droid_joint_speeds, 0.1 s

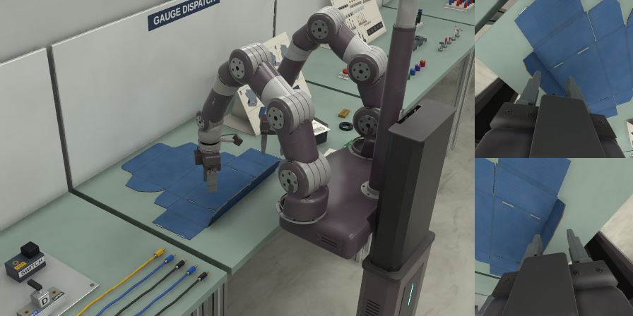R joints -7 16 28 113 0 21 57, 384 -150 121, 4 0 -100, -77 -64 -3, 51. L joints -10 22 26 103 1 29 59, 421 126 120, 0 -1 -100, 77 -64 1, 51. Torso joints 734. Base. Camera -586 1309 1174, 52 -67 -53, -79 -62 2

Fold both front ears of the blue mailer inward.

[0.16, 0.00, 0.02, 0.02, -0.05, 0.05, 1.89, 0.46, 0.30, -0.37, 0.18, 0.48, 0.07, -0.27, 1.58, 0.45, 0.000, 0.000, 0.000, 0.00]
